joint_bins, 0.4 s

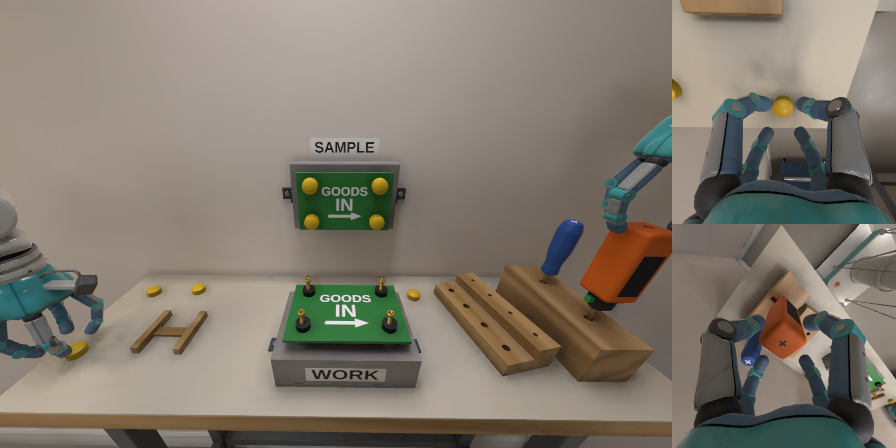R joints 72 83 -76 109 -84 79 131, 420 -390 231, -1 0 -100, 2 100 0, 58, tips 0 -35 124, 36 0 123, 0 36 123, -36 0 123. L joints 51 73 -80 96 -100 59 -99, 410 425 38, 1 0 -100, -71 -70 0, 40, tips 0 27 123, 27 0 123, 0 -27 123, -27 0 123. Torso joints 571. Base. Head 0 25. Camera 168 0 348, 91 0 -42, 0 -100 0

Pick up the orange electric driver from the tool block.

110 118 121 122 111 108 129 98 128 132 128 124 128 128 128 124 128 132 128 128 128 128 128 128 128 128 128 81 128 128 128 128 128 128 128 128 128 128 128 128 128 128 128 128 128 128
